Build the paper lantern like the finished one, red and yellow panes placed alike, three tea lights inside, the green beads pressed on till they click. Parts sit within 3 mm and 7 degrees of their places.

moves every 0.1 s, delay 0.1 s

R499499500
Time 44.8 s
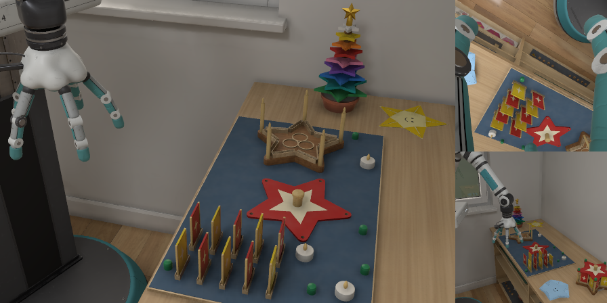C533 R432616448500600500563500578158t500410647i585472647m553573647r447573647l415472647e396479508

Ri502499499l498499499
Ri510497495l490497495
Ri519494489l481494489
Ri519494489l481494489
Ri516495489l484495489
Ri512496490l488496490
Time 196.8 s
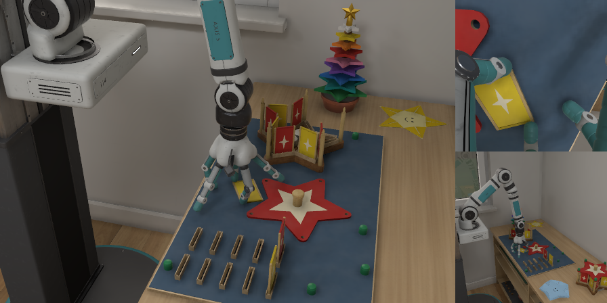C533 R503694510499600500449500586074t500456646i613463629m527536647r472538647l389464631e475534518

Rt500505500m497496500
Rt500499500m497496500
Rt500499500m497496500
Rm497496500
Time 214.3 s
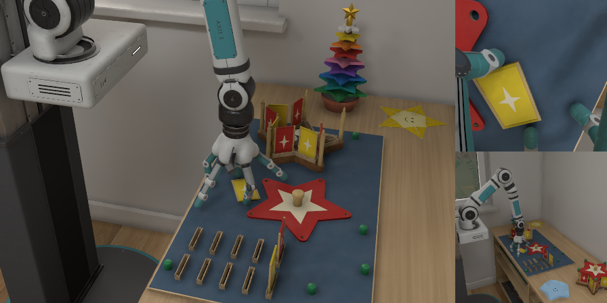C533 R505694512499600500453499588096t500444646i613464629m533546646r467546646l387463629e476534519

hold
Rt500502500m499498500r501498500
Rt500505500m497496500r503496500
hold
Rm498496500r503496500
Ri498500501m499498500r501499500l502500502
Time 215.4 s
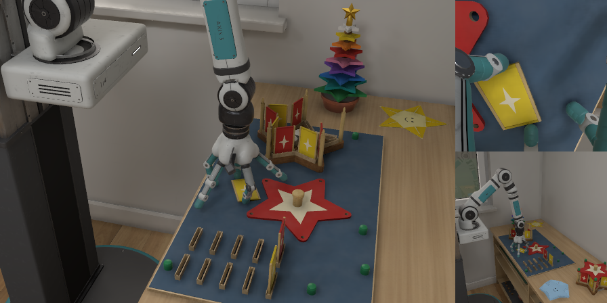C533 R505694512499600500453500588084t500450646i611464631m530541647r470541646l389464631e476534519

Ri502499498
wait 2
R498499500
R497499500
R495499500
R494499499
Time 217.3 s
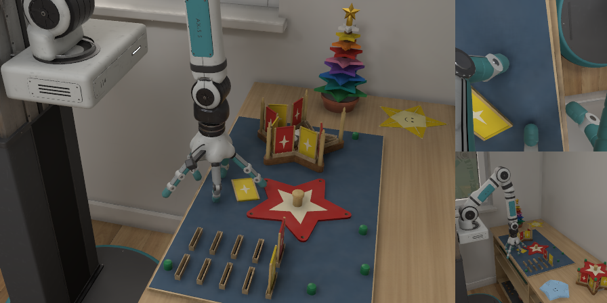C533 R490694515500600500488500599084t500450646i613463629m530541647r470541646l387464629e473531519

R492499501500506500500
R495499501500504500500
R497499500
R498499500500501500500
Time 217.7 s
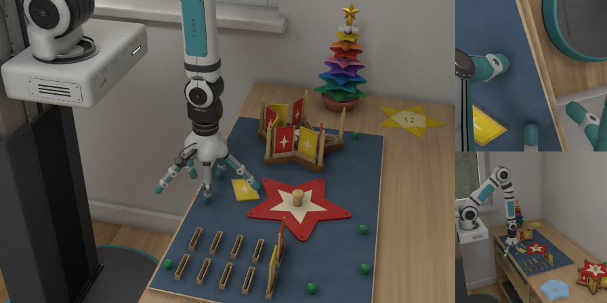C533 R488694515500600500495500600084t500450646i613463629m530541647r470541646l387464629e473531519

hold
hold
R499493499500502500500
R500487499500505500500t500501500m499499500r501499500
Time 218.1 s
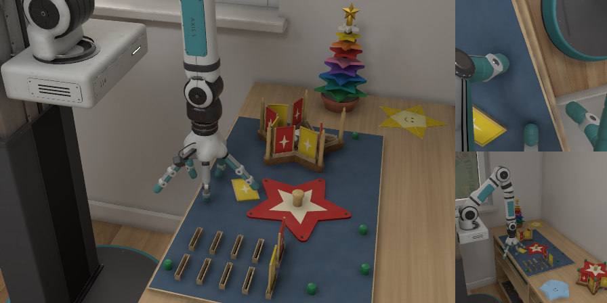C533 R488694515500600500496500600084t500450646i613463629m530541647r470541646l387464629e472530519

R501485500500510500500t500504500m497496500r503496500
R504486502500515500500
R507489503500517500500t500504500m497496500
R510491504500517500500t500504500m497496500r503496500
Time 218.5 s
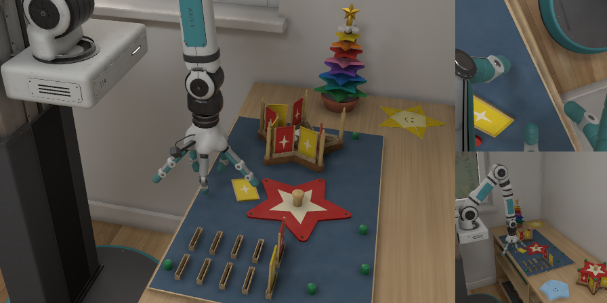C533 R489688516500600500514500599077t500454646i613463629m527538647r473538646l387464629e468525522

R511493505500518500500t500504500m497496500
R512495505500518500500t500504500r503496500
R512496505501518500500t500501500i499501501r501499500l501500501
R513497505501518500500t500501500i497501503m499499500r501499500l503501503
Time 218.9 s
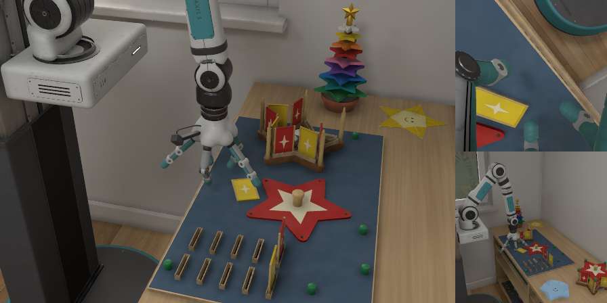C533 R494686518499600500539500592068t500458646i613463629m524534647r475534646l387464629e468525524

R512498505500517500500t500499500i500501500r500501500l500499500
R512499506500517500500t500501500i499500501m499499500r501499500l501500501
R512500506500518500500t500500501i501499499m501500500r500499500l499499499
R513500505500518500500t500501500i500499500m499499500
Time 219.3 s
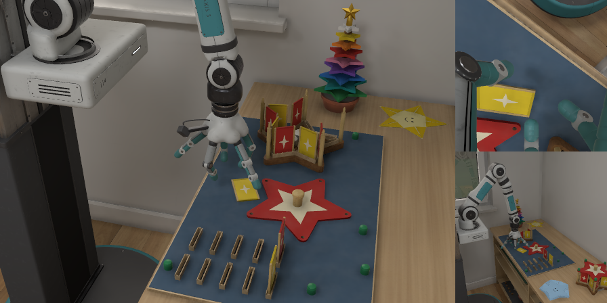C533 R500685521499600500562500578066t500458646i612464630m524533647r476534646l388463630e469526526

R513500505500517500500t500501500i498501502m499499500r500499500l501501501
R512501505500517500500i500500499m500501500l499500499
R512502505500518500500i501500499m501501500l499500499
R512503505500517499500m501501500
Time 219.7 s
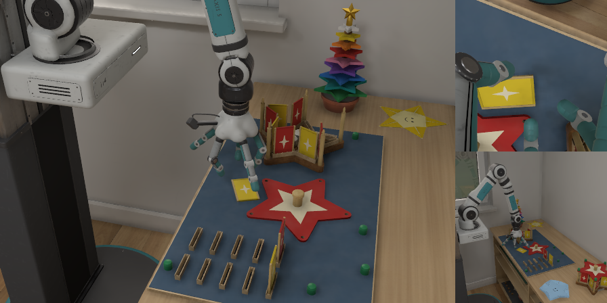C533 R506686523499600500581501559065t500459646i611464631m523533646r476533646l388464630e472528528

R508504504500514499500
R505504502500511500500
hold
hold
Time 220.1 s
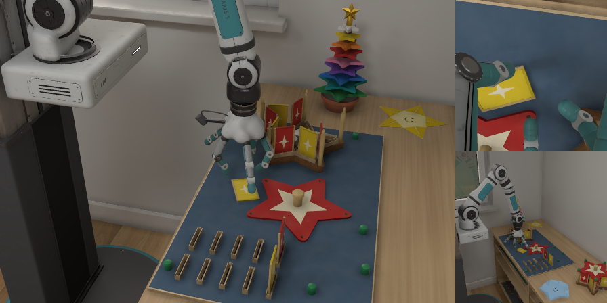C533 R510688525499600500591501542066t500459646i613463629m524533647r476533646l387463629e474530529

hold
R498504500500499499500
R497508501500498499500
R497510501501498500500
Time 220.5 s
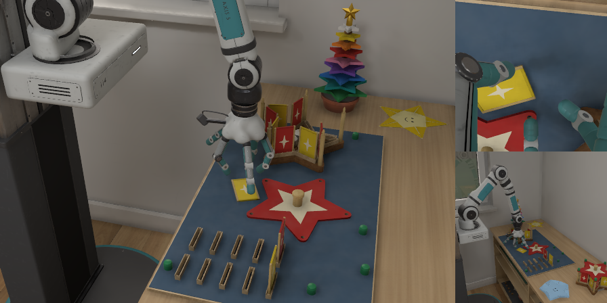C533 R509689525500600500590500543065t500459646i613463629m524533647r476533646l387463629e475531529

R498510500
R499509499
R499506499
R499504499
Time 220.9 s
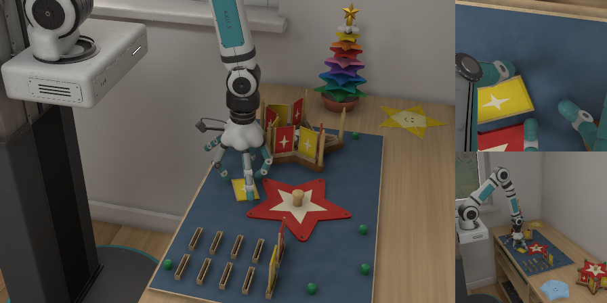C533 R509693525499600501590500544065t500459646i613463629m524533647r476533646l387463629e478534528

R499503499
hold
hold
Rt500501500m499499500
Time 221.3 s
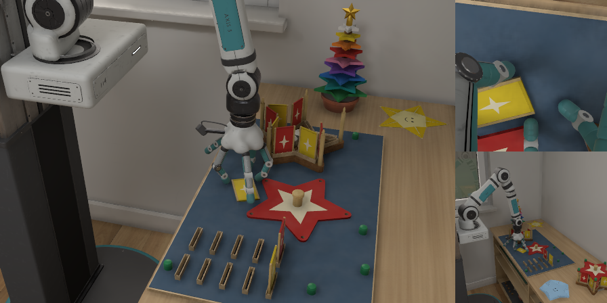C533 R509694525499600501590500544065t500459646i613463629m524533646r476533646l387463629e478535528

Rt500504500m497496500r503497500
Rt500508500m495493500r505494500
Rt500501500m499499500r501500500
Rt500503499i496501503m498497499r502497499l504501503
Rt500503499i494502505m498497499r502497499l506502505
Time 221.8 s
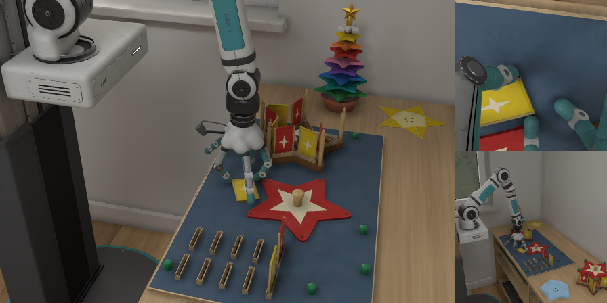C533 R509694525499600501590500544057t500463646i612463630m521529646r479530646l388463630e478535528

Ri494502505l506502505
Ri495502504l506502505
Ri495502504l505502504
Rt500501500i495502504l506502504
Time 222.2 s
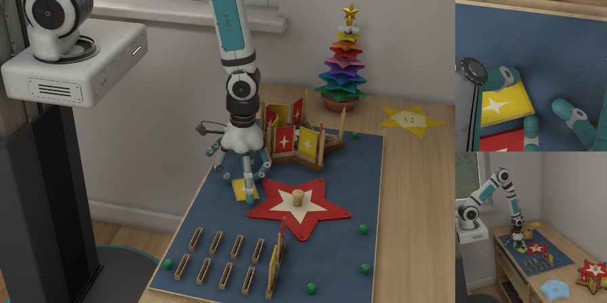C533 R509694525499600501590500544050t500467645i605466635m519526646r480527645l395466635e478535528

Ri495502503l505502504
Ri496501503
Rt500502500i497501502m499499500r501499500
hold
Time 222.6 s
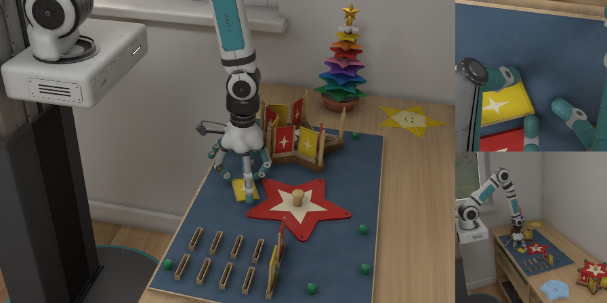C533 R509694525499600501590500544049t500468646i600467639m519526646r481527645l400468639e478535528

hold
Rr501498500
hold
hold
Rr500499500
Rt500499500r500501500
Rm501501500r499501500
Rt500498500r499502500
Rt500498500m501502500
Rt500497500m502503500r498503500
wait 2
Rr499501500
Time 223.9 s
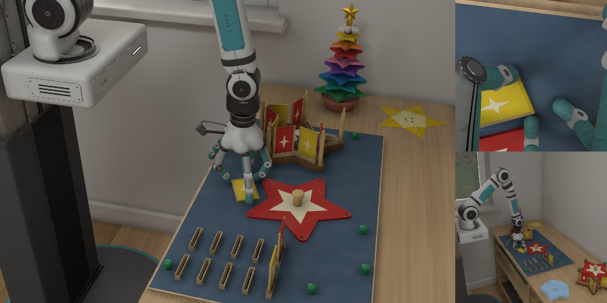C533 R509694525499600501590500544055t500465646i600468639m521528646r479530646l400468639e478535528

hold
R499500499501500500500
R499500499503500500500
hold
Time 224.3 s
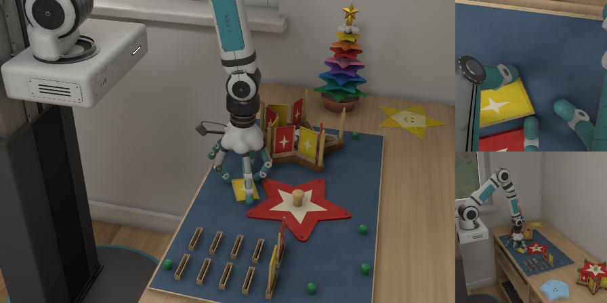C533 R509694525499600503590500544056t500464646i600468639m521529646r479530645l400468639e478535527

hold
hold
Rt500501501i513496490m499499501r500499501l487496490
Rt500503501m498498501r501498501
hold
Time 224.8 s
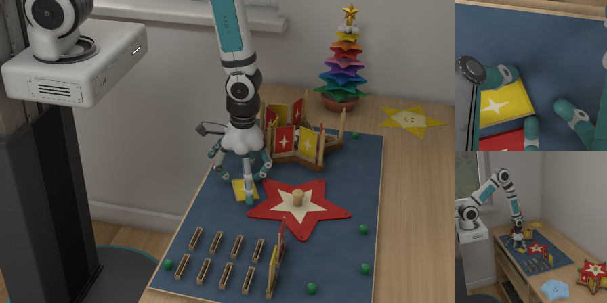C533 R509694525499600503590499544055t500465646i608465633m520528646r479530646l391465633e478535527

R499501500t500504500m498497500r502497500
R499501500501500500500r502496500
hold
Rt500501500r500499500
